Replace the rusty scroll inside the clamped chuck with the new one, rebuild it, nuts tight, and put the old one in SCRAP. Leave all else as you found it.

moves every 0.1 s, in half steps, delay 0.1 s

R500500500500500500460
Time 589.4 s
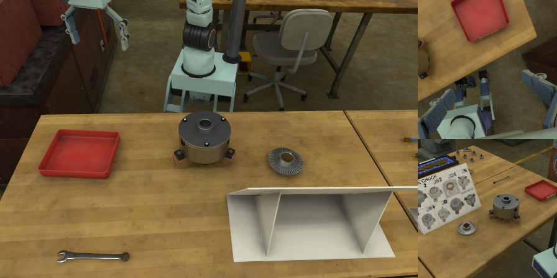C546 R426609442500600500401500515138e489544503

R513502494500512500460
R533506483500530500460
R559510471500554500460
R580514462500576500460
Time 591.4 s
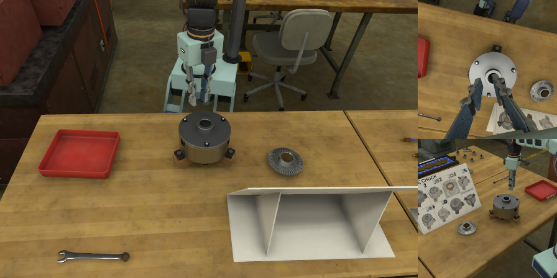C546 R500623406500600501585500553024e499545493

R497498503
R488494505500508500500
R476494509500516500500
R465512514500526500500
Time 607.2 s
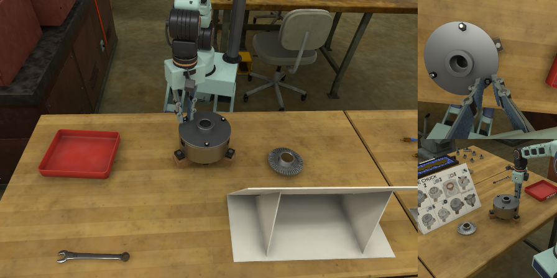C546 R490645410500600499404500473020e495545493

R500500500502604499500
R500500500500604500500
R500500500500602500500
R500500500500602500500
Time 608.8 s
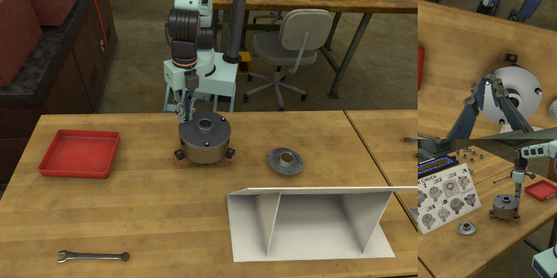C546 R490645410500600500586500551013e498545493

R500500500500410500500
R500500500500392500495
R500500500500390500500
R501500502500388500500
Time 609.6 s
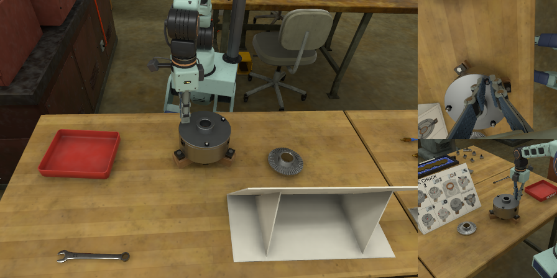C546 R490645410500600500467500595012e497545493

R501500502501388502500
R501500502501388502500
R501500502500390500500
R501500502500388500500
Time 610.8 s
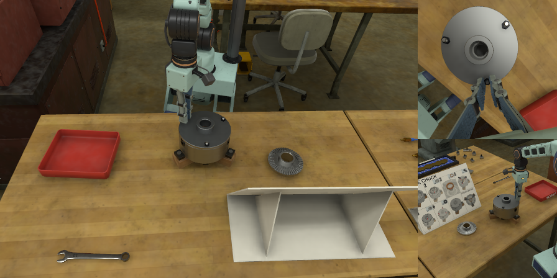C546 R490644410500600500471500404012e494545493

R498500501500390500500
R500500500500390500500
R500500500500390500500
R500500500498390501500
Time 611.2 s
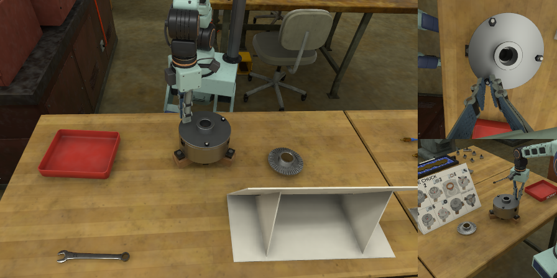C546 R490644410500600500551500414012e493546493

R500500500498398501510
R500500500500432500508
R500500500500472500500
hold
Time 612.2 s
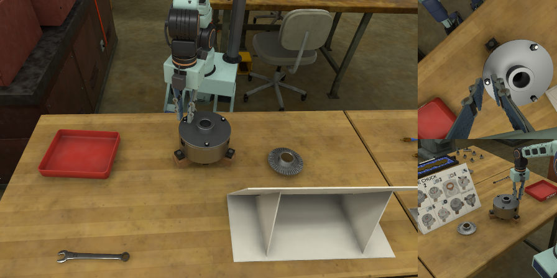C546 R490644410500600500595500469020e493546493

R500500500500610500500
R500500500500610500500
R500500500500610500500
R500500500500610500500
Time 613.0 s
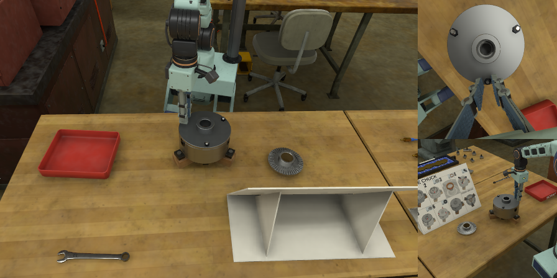C546 R490644410499600500458500409020e495545493

R500500500502610499500
R500500500502610499500
R500500500500610500500
R500500500500610500500
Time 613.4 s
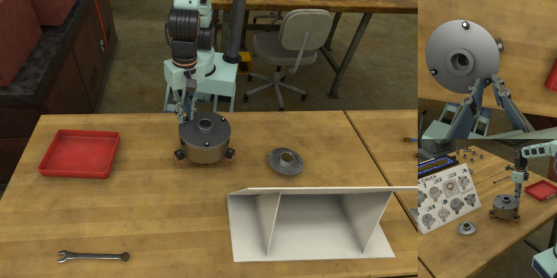C546 R490644410500600500409500459020e495545493

R500500500500612500500
R500500500500612500500
R500500500499610498500
R500500500499610498500
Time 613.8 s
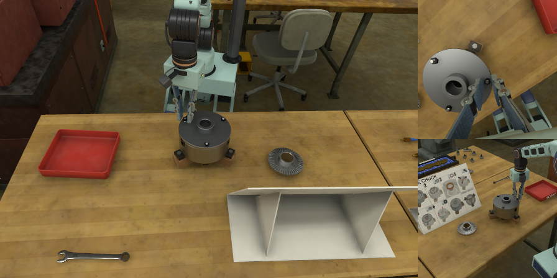C546 R490644410500600500413500549020e496545493

R500500500500610500500
R500500500500610500500
R502500499500610500500
R500500500500610500500
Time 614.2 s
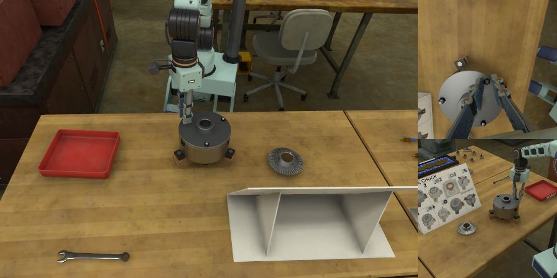C546 R490644410500600500468500595020e497545493

R500500500500610500500
R500500500499610498500
R500500500499610498500
R500500500500602500488
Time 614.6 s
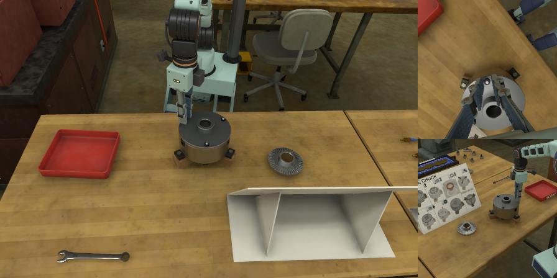C546 R490644410500600500557500582020e498545493

R500500500500562500500
R500500500500512500500
R501500502500454500500
R500500500500412500500
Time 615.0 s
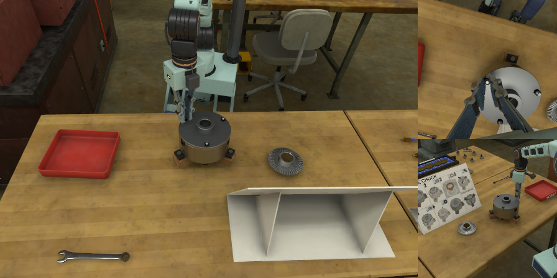C546 R490644410500600500582500558012e498545493

R500500500500394500495
R500500500500390500500
R500500500500390500500
R500500500501390502500
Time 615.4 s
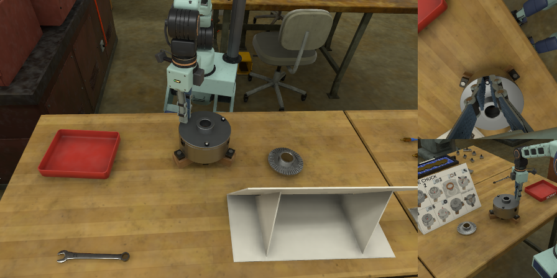C546 R490644410500600500513500599012e497545493

R501500502501390502500
R501500502500390500500
R500500500500392500500
R500500500500390500500
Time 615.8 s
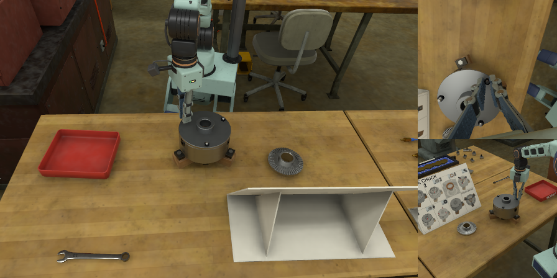C546 R490644410500600500444500583012e496545493

R500500500500390500500
R501500502500390500500
R501500502500390500500
R501500502500390500500
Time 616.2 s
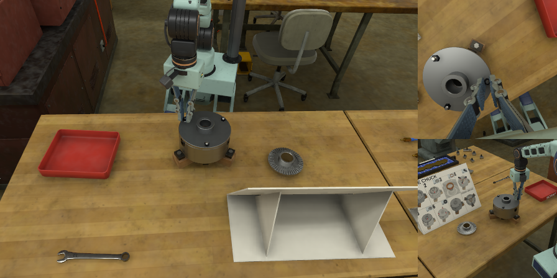C546 R490644410500600500400500505012e495545493

R500500500500392500500
R500500500500392500500
R500500500498390501500
R501500502498390501500
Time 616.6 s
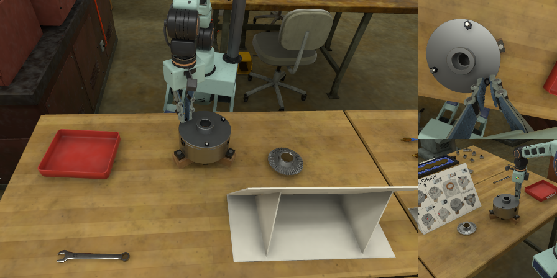C546 R490644410501600500421500438012e495546493

R501500502500390503500
R500500500501390502500
R500500500500390500500
R500500500500392500500
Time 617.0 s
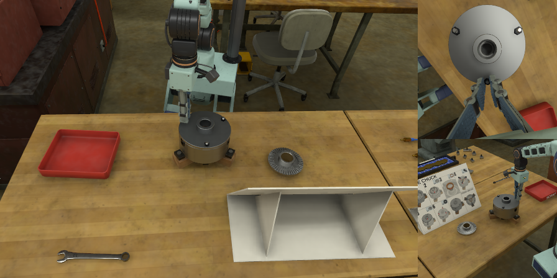C546 R490644410500600500493500400012e494545493

R501500502500392500500
R501500502500390500500
R501500502500390500500
R500500500500398500510
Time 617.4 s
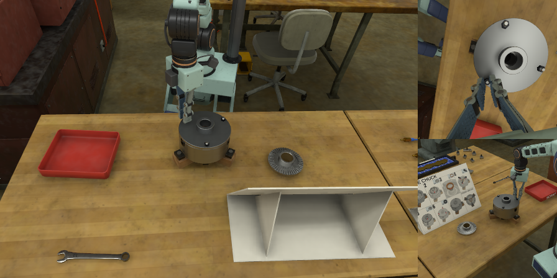C546 R490644410500600500575500434012e493546493

R500500500500434500508
R500500500500474500500
R500500500500494500500
hold
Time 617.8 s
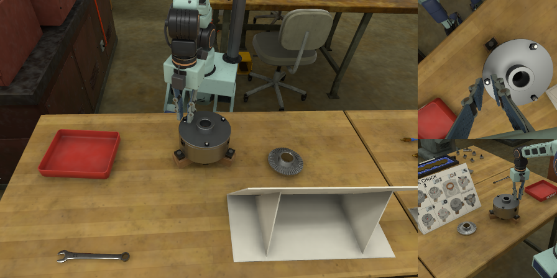C546 R490644410500600500595500469020e493546493

hold
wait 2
R500498500500544500500
R500498500500586500500
R500500500500602500500
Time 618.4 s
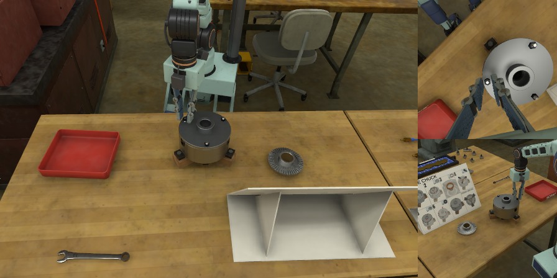C546 R490644410500600500586500449020e493545493

R500500500500604500500
R500500500500604500500
R500500500500604500500
R500500500500604500500
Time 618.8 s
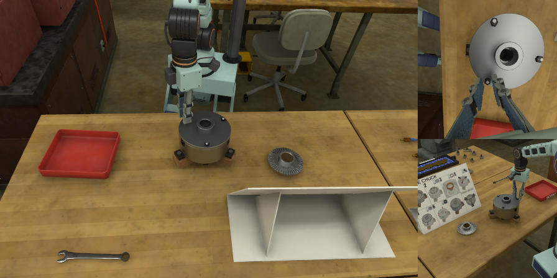C546 R490644410500600500535500406020e494545493

R500500500500604500500
R500500500500604500500
R500500500500602500500
R500500500499604498500
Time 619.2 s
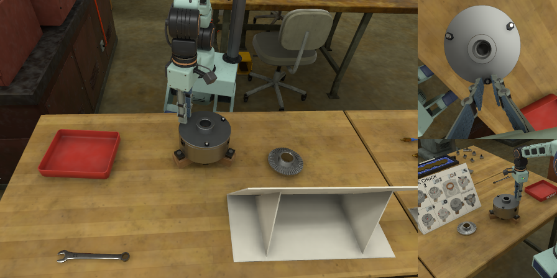C546 R490644410500600500459500409020e495545493

R500500500499604498500
R500500500502604499500
R500500500502604499500
R500502500500604500500
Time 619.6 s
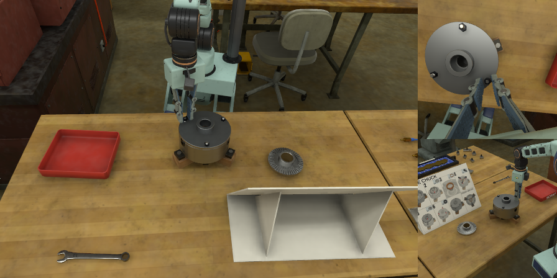C546 R490644410500600500407500464020e495545493

R500500500500602500500
R500500500500604500500
R500500500500604500500
R500500500500604500500
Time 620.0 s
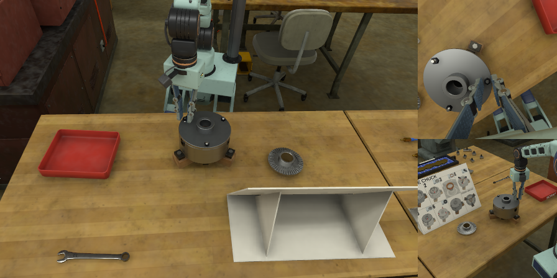C546 R490644410500600500413500549020e496545493

R500500500499604498500
R500500500499604498500
R500500500500604500500
R500500500500604500500
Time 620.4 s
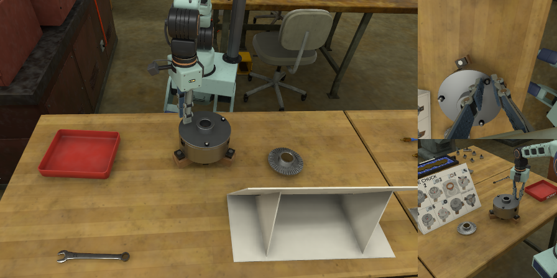C546 R490644410500600500463500593020e497545493

R500500500500604500500
R500500500500602500500
R502500499500602500500
R500500500500604500500
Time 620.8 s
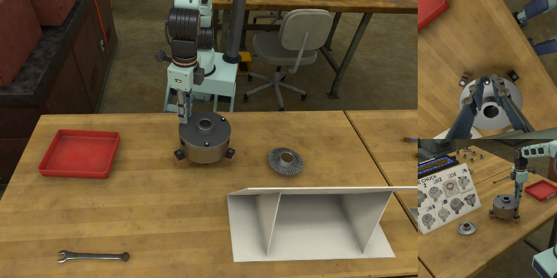C546 R490644410500600500539500592020e497545493

R500500500499596498488
R500500500499558498500
R500500500500512500500
R500500500500456500500
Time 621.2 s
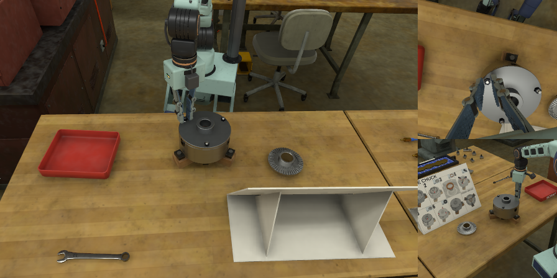C546 R490644410500600500586500551013e498545493

R500500500500412500500
R500500500500392500495
R500500500501390502500
R501500502500392500500
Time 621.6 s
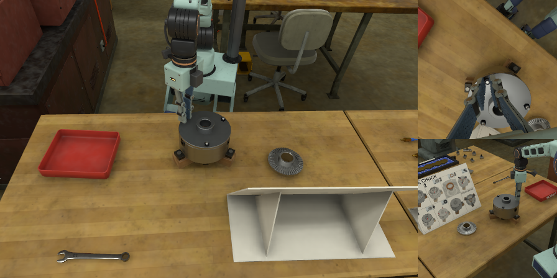C546 R490644410500600500539500592012e497545493

R500500500500390500500
R500500500500392500500
R500500500500392500500
R500500500498390501500
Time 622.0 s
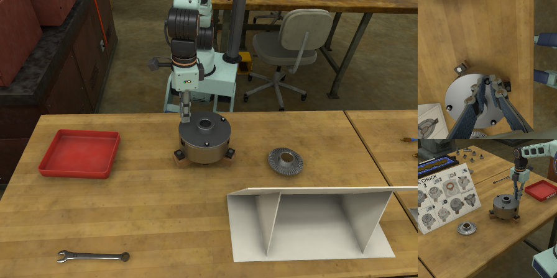C546 R490644410500600500460500592012e496545493

R500500500498390501500
R500500500500392500500
R500500500501392502500
R500500500501390502500
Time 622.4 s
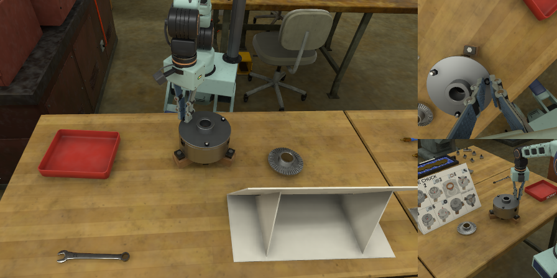C546 R490644410500600500409500542012e496545493

R500500500500390500500
R500500500500390500500
R500500500500392500500
R501500502498390501500
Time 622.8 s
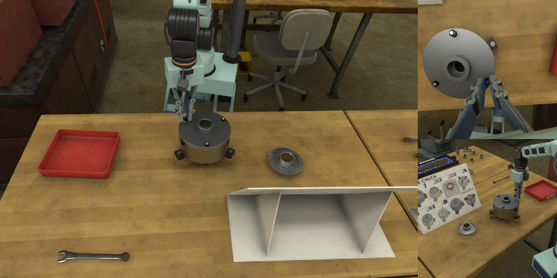C546 R490644410500600500407500462012e495545493

R501500502498390501500
R500500500501390502500
R500500500501390502500
R500500500500390500500
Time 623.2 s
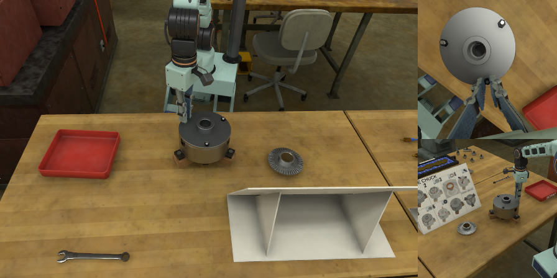C546 R490644410500600500475500403012e494546493

R501500502500398500500
R500498500500436500500
R500494500500476500500
hold
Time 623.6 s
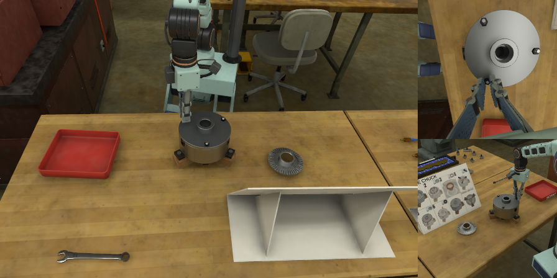C546 R490644410500600500531500405012e494545493

hold
hold
R498480501500504500500
R493458501500512500500
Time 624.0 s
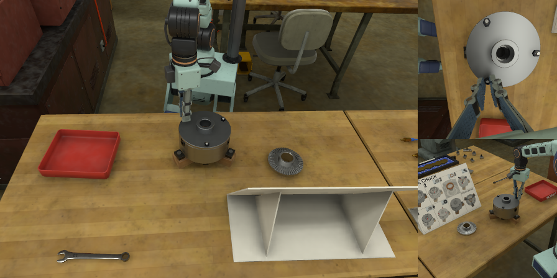C546 R490643410500600500533500406012e494545493

R472452500500532500500
R446462501500554500500
R418482501500576500500
R398502502500592500500
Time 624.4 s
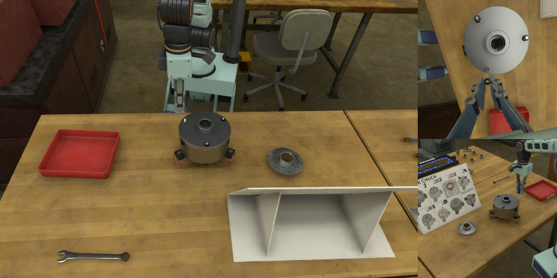C546 R484634410500600500511500401012e494545495

R393528501500596500500
R403550500500596500500
R422574500500598500500
R442592502500598500500
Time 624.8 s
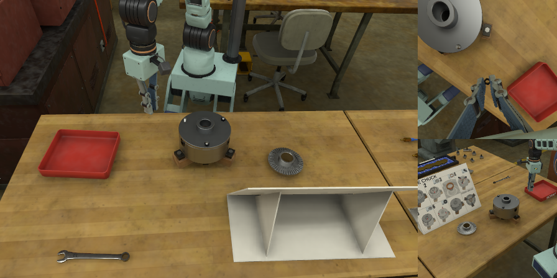C546 R460641410501600500436501423012e488547489

R462604501500596503500
R477606501500590503500
R489594499498566501500
R497574500498538501500
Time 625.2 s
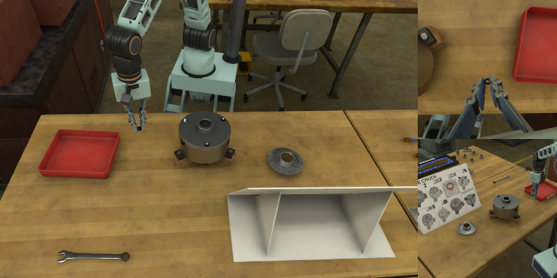C546 R453661411500600500403500475012e485550481

R500550500498518501500
R500528500
R500512500500500500500
hold
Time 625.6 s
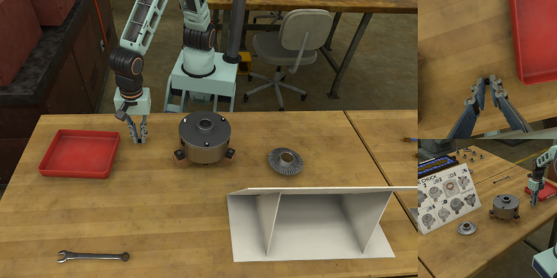C546 R452673411500600500400500494012e484553476

hold
R501502502500498500512
hold
R500500500
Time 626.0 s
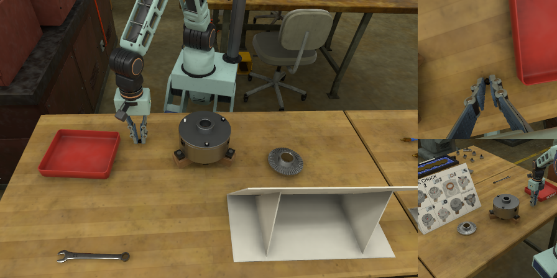C546 R452673411500600500400500493013e484553476

hold
hold
hold
hold
